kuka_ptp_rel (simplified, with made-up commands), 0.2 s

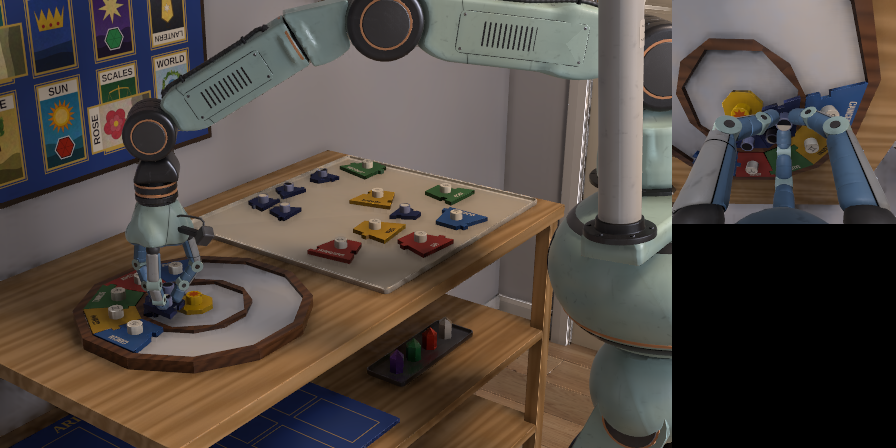R joints -42 70 46 -4 60 -18, 495 463 53, -1 0 -100, 47 88 0, 15, tips 0 -15 145, 13 7 146, -14 8 146. Torso joints 310. Base. Camera -548 1357 707, 58 -72 -37, -78 -62 -1

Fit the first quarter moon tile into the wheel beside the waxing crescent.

PTP_REL {A1 -0.02, A2 -0.91, A3 2.75, A4 -0.30, A5 -2.89, A6 -1.71}
GRIP(0.3)
